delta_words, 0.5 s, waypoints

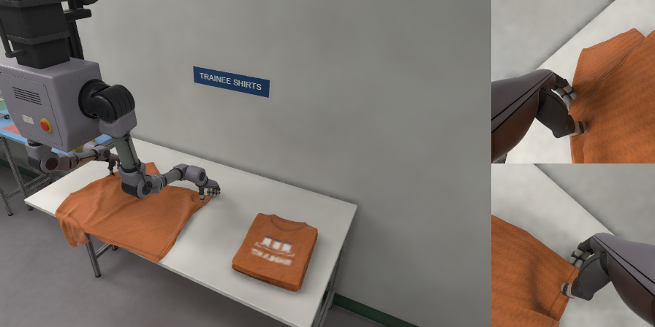R -176 1085 1400, -2 100 -3, 46 4 89, 42, tips 15 17 124, 23 74 125, 5 75 125, -13 77 122, -34 77 109. L -686 1084 1614, 1 100 2, -46 2 -89, 47, tips 15 -15 124, 23 -76 125, 5 -78 125, -13 -76 122, -34 -77 110. Base. Camera 1900, 1 53 85, 100 -2 0

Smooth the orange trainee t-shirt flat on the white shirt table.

R left 1 down 3 near 3 tipnear 1 open 5t500501500i500506501m500504501r500500500l500500500 L left 1 down 2 near 2 tipaway 0 close 16t500490499i500506500m500506500r500509500l502509500 B500500500
